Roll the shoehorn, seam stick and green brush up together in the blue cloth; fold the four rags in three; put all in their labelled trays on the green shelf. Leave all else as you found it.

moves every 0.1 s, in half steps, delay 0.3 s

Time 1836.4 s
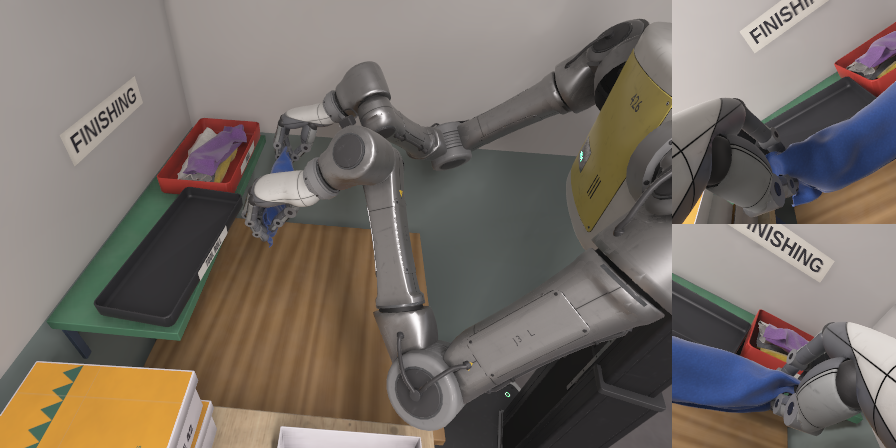C541 R481611435476597497406477526000t519551631i527565637m506555632r489555632e579617467 L477611380478597508597522494000t518453632i525439636m506441635r489446631e542625315

R483482486502496501500t501518491e475466516 L480482487t502479490
R483484486t501518491e478474503 L480484487t502479490
R481484488500498500500t501518491 L480484487t502479490
R481484485500498500500t501518491 L480484484t502479490
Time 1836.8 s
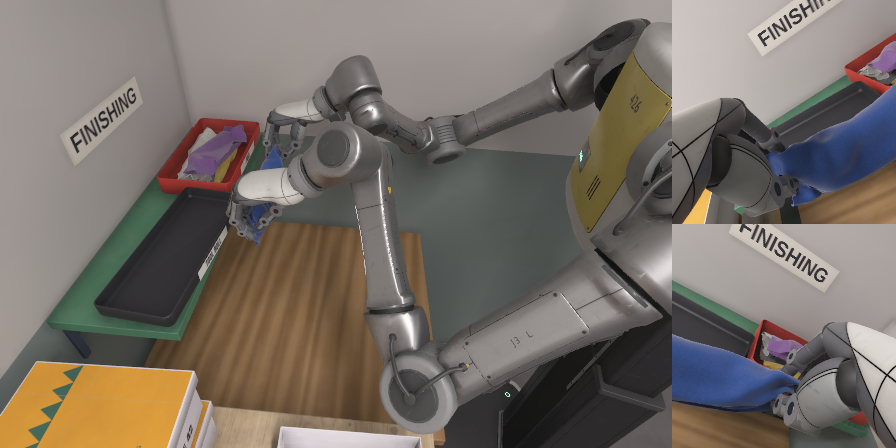C541 R475607431476597497406478525000t519551631i527565637m506555632r489555632e574612467 L471607376478597509597522494000t518453632i525439636m506441635r489446631e539623314

R481486485500496500500t501518491 L480486484t502479490
R483488486t501518491 L480488487t502479490
R483488486500498503500t501518491e483476499 L480488487t502479490
R483488486500498503500t501518491e482472506 L481488488t502479490
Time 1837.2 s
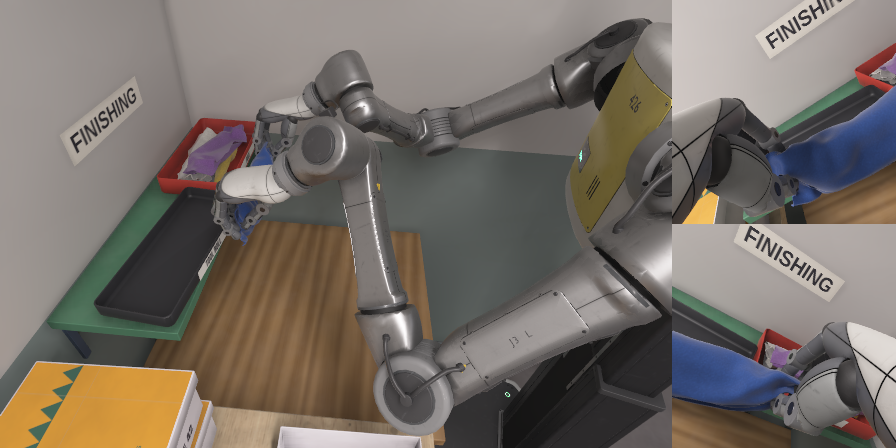C541 R471604428477597497405478523000t519551631i527565637m506555632r489555632e569607466 L466604373478597509597522494000t518453632i525439636m506441635r489446631e536620312

R484490488t501518491e481470508 L481490488499502502500t502479490
R483492489500498500500t501518491e482474501 L480492487t502479490
R481492488500496500500t501518491 L480492487t502479490
R481494485t501518491 L480494487t502479490
